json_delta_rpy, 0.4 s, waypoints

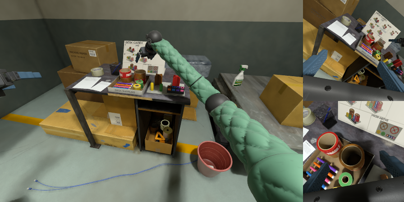R 1047 -88 211, 63 25 -73, 38 -92 2, 110. L 603 386 288, 90 -21 -38, -8 -94 33, 110. Base. Camera 148 -10 486, 80 -12 -59, -14 -99 0

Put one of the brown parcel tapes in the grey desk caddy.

{"right": {"position": {"x": 46.8, "y": 40.4, "z": -35.6}, "rotation": {"roll": -0.8, "pitch": 4.0, "yaw": -7.6}}, "left": {"position": {"x": -0.2, "y": -0.1, "z": 0.2}, "rotation": {"roll": 0.1, "pitch": -0.1, "yaw": -0.1}}}
